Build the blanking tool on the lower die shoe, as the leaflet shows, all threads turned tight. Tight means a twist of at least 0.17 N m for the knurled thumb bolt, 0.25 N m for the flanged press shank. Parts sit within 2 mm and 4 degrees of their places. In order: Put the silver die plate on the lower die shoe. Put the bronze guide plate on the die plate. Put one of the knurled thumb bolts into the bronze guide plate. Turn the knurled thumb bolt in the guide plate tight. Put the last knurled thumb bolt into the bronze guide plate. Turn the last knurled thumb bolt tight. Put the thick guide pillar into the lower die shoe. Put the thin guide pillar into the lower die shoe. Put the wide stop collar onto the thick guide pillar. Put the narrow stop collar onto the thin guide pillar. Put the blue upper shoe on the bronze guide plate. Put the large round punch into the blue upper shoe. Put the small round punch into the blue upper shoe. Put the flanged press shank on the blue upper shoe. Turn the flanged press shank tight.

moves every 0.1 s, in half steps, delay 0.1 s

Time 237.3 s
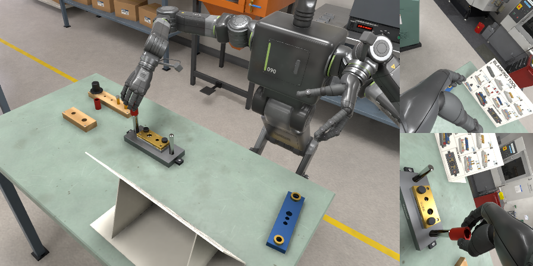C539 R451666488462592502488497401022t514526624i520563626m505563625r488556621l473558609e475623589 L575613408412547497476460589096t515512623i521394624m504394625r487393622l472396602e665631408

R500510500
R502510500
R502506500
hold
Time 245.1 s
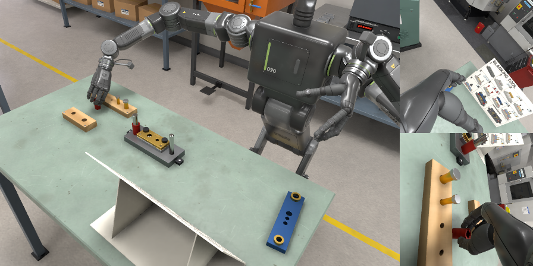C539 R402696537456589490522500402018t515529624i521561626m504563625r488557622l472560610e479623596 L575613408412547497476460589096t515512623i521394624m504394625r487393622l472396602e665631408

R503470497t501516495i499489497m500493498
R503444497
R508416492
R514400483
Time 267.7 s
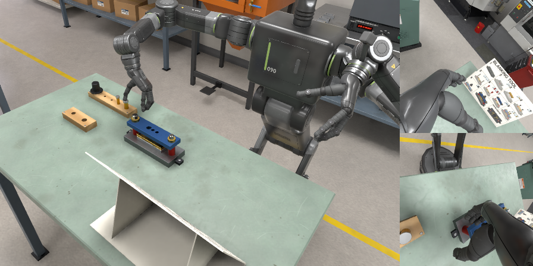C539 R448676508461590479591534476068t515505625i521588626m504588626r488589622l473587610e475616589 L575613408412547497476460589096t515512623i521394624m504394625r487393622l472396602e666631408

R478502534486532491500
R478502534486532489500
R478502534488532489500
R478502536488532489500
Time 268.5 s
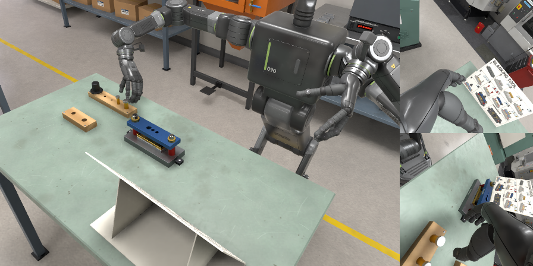C539 R438678524466592480572512432068t515505625i521588626m504588626r488589622l473587610e485621604 L575613408412547497476460589096t515512623i521394624m504394625r487393622l472396602e665631408

R480504532490532492500
R485518523491522494500
R492528510495512497500
R497520503498506498500
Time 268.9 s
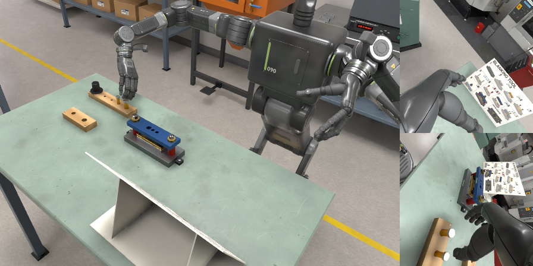C539 R434679530467592480557502418068t515505625i521588626m504588626r488589622l473587610e489623609 L575613408412547497476460589096t515512623i521394624m504394625r487393622l472396602e666631408

hold
hold
hold
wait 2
R501498496
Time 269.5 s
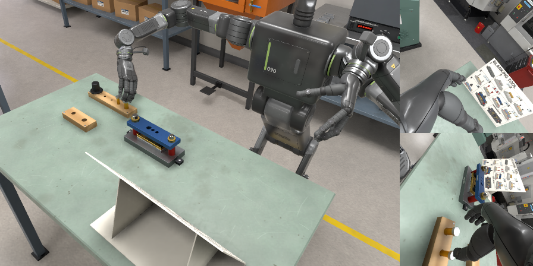C539 R434683531468592480554500416068t515505625i521588626m504588626r488589622l473587610e489623609 L575613408412547497476460589096t515512623i521394624m504394625r487393622l472396602e666631408

R502498492
hold
hold
hold
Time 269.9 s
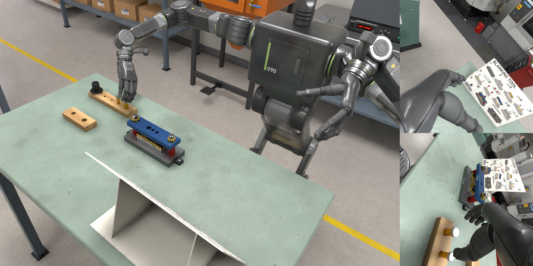C539 R434683530468592480554500416068t515505625i521588626m504588626r488589622l473587610e489623609 L575613408412547497476460589096t515512623i521394624m504394625r487393622l472396602e666631408

Rm500499499
Rt500497500i499504500m500491498r500496499
Rt500491500i497510500m500472486r500480493l501490501
Rt500486499i495513499m502459463r501458474l505462492
Rt500486498i496513498m502468456r502458452l507452467
Ri497508498m502485469r502474458l504467450
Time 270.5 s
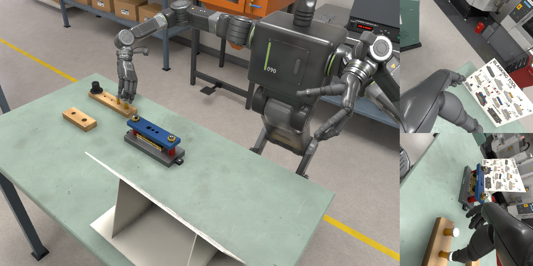C539 R434683531468592480554500416067t515497625i518598626m504559609r488565613l475571612e489623609 L575613408412547497476460589096t515512623i521394624m504394625r487393622l472396602e666631408

Rl501492459
Rm500499494l499504483
Rm500500495r500500498l500502496
Rt500506502i500498501r500501495l500500498
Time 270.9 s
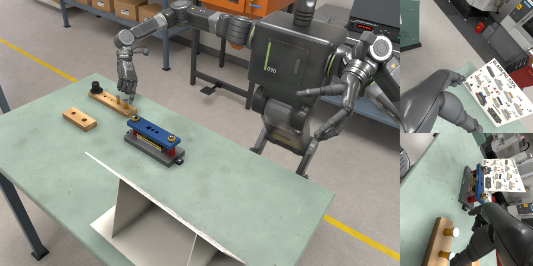C539 R434683531468592480554500416072t515488623i515606624m506544579r490539571l479538563e489623609 L575613408412547497476460589096t515512623i521394624m504394625r487393622l472396602e666631408

R502504498t500512502i500493502
R502512500t500516501i500489502
R504520501i500488501
R502526500t500508499i500488500
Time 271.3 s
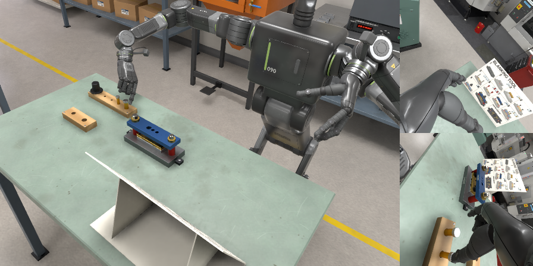C539 R434684531468592480554500416057t515500625i515599626m506544574r490540567l479539560e489623609 L575613408412547497476460589096t515512623i521394624m504394625r487393622l472396602e666631408

R502522498t500510500i500490500
R502516498t500514500i500489500
R501506496t500513500i500489500
R500502498i500489500
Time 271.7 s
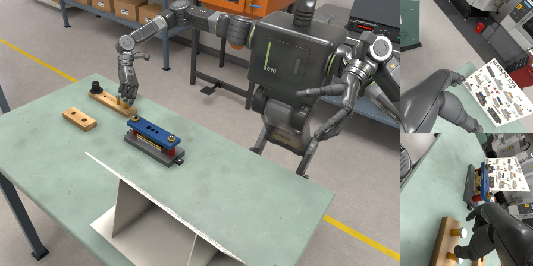C539 R434689531468592480554500416037t515513625i515584626m506544574r490540566l479539560e489623608 L575613408412547497476460589096t515512623i521394624m504394625r487393622l472396602e666631408

Rt500501500i500495500
Rt500501500i500495500
Ri500496499
Rt500506499i500491499m500500498r500500498l500500498
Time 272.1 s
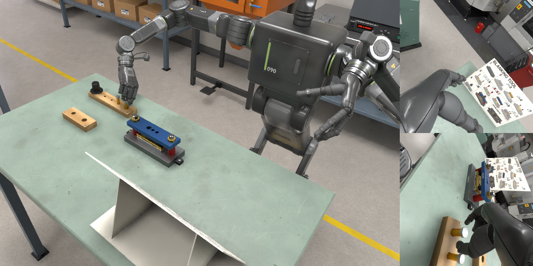C539 R434689531468592480554500416025t515520624i515575626m506544574r490540566l479539560e488623608 L575613408412547497476460589096t515512623i521394624m504394625r487393622l472396602e666631408

Rt500503500i500496500m500500501r500500499l501500500
Rt500504500i500496500m500500501l500500501
Rt500503500i500496500r500500501l500500501
Rt500504500
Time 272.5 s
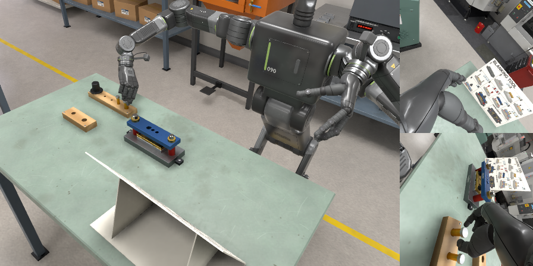C539 R434689531468592480554500416018t515523624i515569625m506544574r490540565l479539559e488623608 L575613408412547497476460589096t515512623i521394624m504394625r487393622l472396602e666631408

Rt500504500i500496500
Rt500504500i500496500
Rt500504500i500496500
Rt500504500i499500500
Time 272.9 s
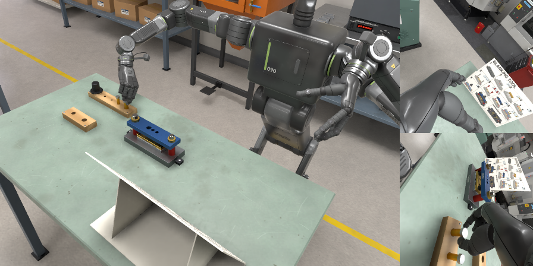C539 R434689531468592480554500416011t515528624i516564625m506544574r490540566l479539560e488623608 L575613408412547497476460589096t515512623i521394624m504394625r487393622l472396602e666631408

Rt500504499i500496499m500500499r500500499
Rt500509498i501490497m500500497r500500497l500500498
Rt501513496i503485495l501500497
R500486498m500500497r500500497
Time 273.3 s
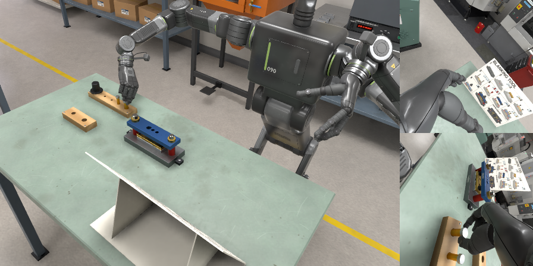C539 R434689531468592480554500416009t515530624i515564625m506544573r490540565l478539559e489623608 L575613408412547497476460589096t515512623i521394624m504394625r487393622l472396602e666631408

R500462498t501514496i502486496m500500497r500500497l501501497
R510442490500498500500m500500497r500500497
R532432475m500500497r500500497l500500498
R555438457500496500500m500500497r500500497l500500498
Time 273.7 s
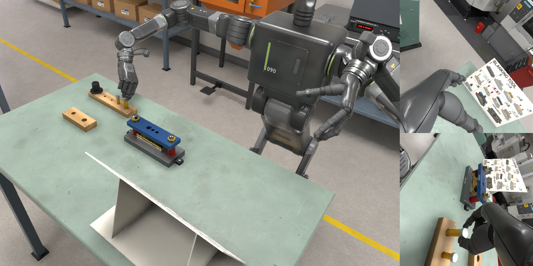C539 R434685531468592479554500416009t515530624i516562625m506544570r490540562l479540556e490623609 L575613408412547497476460589096t515512623i521394624m504394625r487393622l472396602e666631408

R570454444500492500500
R576470437502492500500m500500497r500501498l500501498
R576476429500492500500
R569474423500492500500m500500497r500501498l500501498
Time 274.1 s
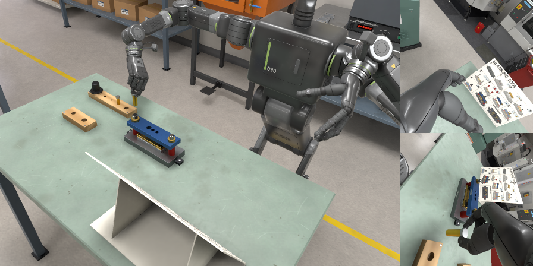C539 R446674522469592478557500418009t515530624i515562625m506544567r490540559l479540553e490623610 L575613408412547497476460589096t515512623i521394624m504394625r487393622l472396602e666631408

R558474417500492498500
R547472408500492498500
R534474403498490500500m500501499r499502499l500501499
R525474399498490500500
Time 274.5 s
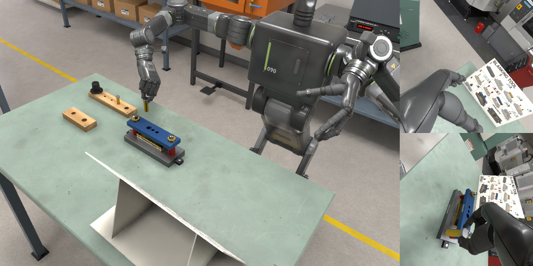C539 R460668503470593477562501422009t515530624i515562625m506544563r490541557l478541551e483620602 L575613408412547497476460589096t515512623i521394624m504394625r487393622l472396602e666631408

R517474399500492500500e452470413 Le500500500
R512484410500494500500
R509504443500496502500
R506518475
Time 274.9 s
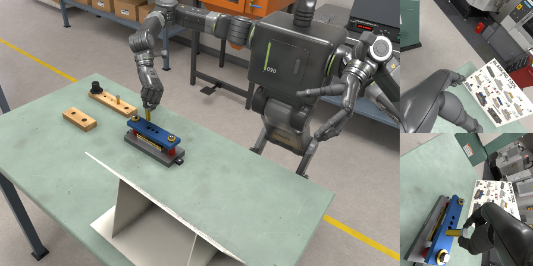C539 R464664484472593476567501426009t515530624i515562625m506545563r490543556l478542551e473614585 L575613408412547497476460589096t515512623i521394624m504394625r487393622l472396602e665631408

hold
hold
R502498502
hold
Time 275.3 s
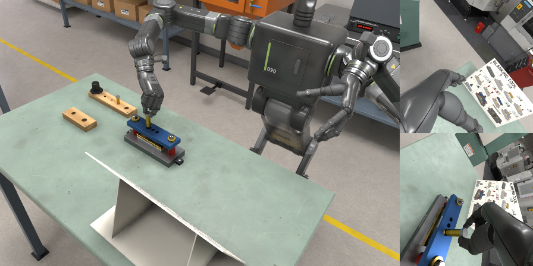C539 R465666479472593475568501426009t515530624i515562625m506545563r490543556l478542551e472614582 L575613408412547497476460589096t515512623i521394624m504394625r487393622l472396602e666631408

R502498498498500500500
R502502500496500501500
R502504502
R502508502
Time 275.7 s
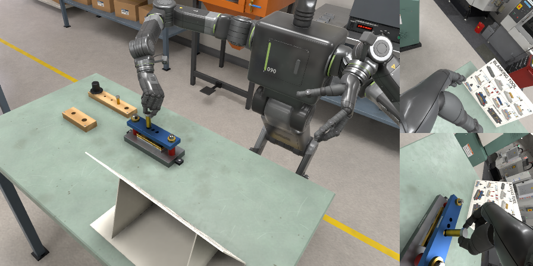C539 R465667478472592474568500426009t515530624i515562625m506545563r490543556l478542551e472614582 L575613408412547497476460589096t515512623i521394624m504394625r487393622l472396602e666631408

R502510500
R502510500
R502508500
R502508500
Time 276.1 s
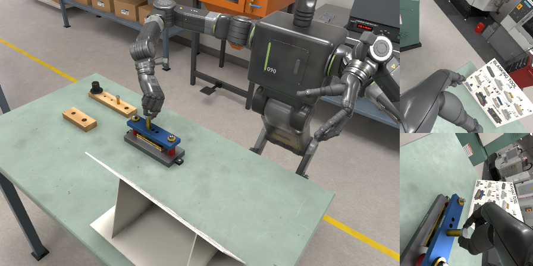C539 R465669479471592473568500426009t515530624i515562625m506545563r490543556l478542551e472615583 L575613408412547497476460589096t515512623i521394624m504394625r487393622l472396602e666631408

R502510500
R502510500
R500510500
R500510498
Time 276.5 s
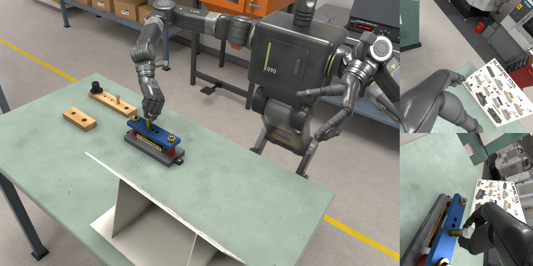C539 R465671479471592473568500426009t515530624i515562625m506545563r490543556l478542551e472615583 L575613408412547497476460589096t515512623i521394624m504394625r487393622l472396602e666631408

R502508498
R502508500
R502510500
R500510500
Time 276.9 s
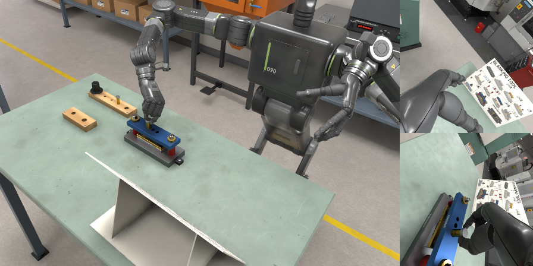C539 R465674479471592473568500426009t515530624i515562625m506545563r490543556l478542551e472616582 L575613408412547497476460589096t515512623i521394624m504394625r487393622l472396602e666631408

R500508500
R502508500
R502510500
R502510500
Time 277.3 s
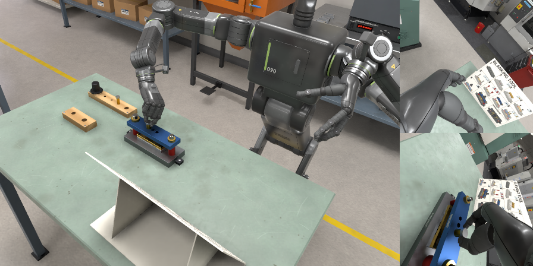C539 R465676479471592473568500426009t515530624i515562625m506545563r490543556l478542551e472616582 L575613408412547497476460589096t515512623i521394624m504394625r487393622l472396602e666631408

R502508500
R502508500
R500510500
R500510500
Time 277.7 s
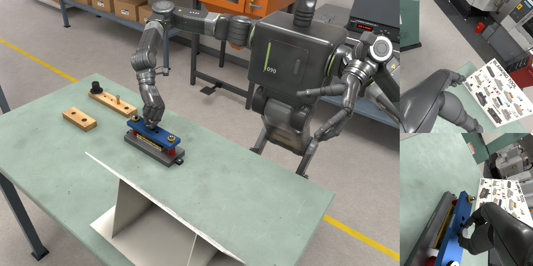C539 R465679479471592473568500426009t515530624i515562625m506545563r490543556l478542551e472617582 L575613408412547497476460589096t515512623i521394624m504394625r487393622l472396602e666631408

R502506500
R502498500
hold
hold
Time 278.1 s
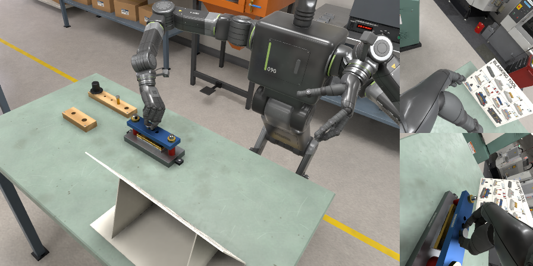C539 R465680479471592473568500426009t514530624i515562625m506545563r490543556l478542551e472617581 L575613408412547497476460589096t515512623i521394624m504394625r487393622l472396602e666631408

hold
hold
hold
R500496500t501508498i501492498
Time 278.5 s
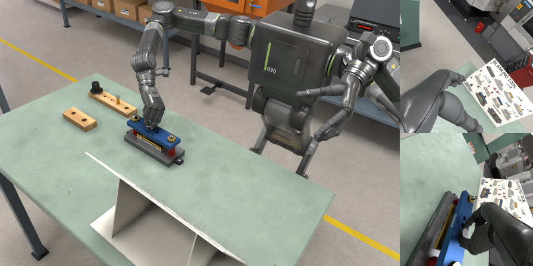C539 R465680479471592473568500426009t514530624i515562625m506545563r490543556l478542551e472617581 L575613408412547497476460589096t515512623i521394624m504394625r487393622l472396602e666631408

Rt500501500i500499500
R500494500t500499500i500501500
R500488500t500498500i500501500
R500470502t500498500i500502500
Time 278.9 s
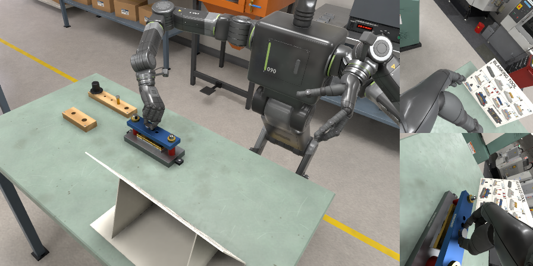C539 R465679479471592473568500426011t514529624i515564626m506545563r490543556l478542551e472617582 L575613408412547497476460589096t515512623i521394624m504394625r487393622l472396602e666631408

R492456506500500502500t500495500i500505500m500500502r500499502l500499501
R470452526499506504500t501494500i500507500m500497504r501497503l501497503
R445460545501510506500m500500505r500498506l500499504
R427476559502514509500m500500506r500499504l501499503
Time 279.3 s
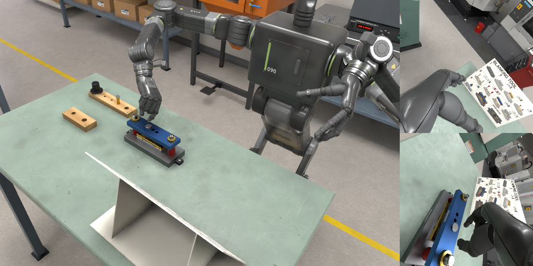C539 R460671482469591474566501424018t515524624i515569626m507543566r490540558l478540553e473616585 L575613408412547497476460589096t515512623i521394624m504394625r487393622l472396602e666631408

R420492564502514509500m500500506r500500503l501499505
R421500570500514508500m500499505r500500502
R424500573500514508500m500499503r500500502l500500504
R431498579501516504500m500500502r500500502l500500502
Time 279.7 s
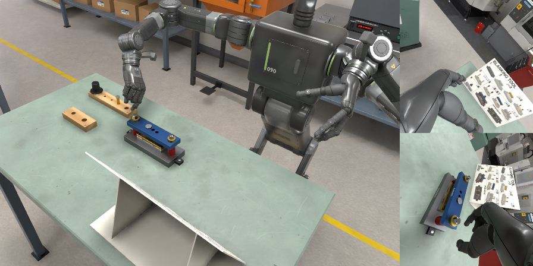C539 R443669497461589478557505418020t515522624i515571626m507543572r490540563l479539558e477618594 L575613408412547497476460589096t515512623i521394624m504394625r487393622l472396602e666631408

R438498582500516500500r500500502
R447498591498514498500r500500502
R456500597499514496500
R465502599500514492500e534514539
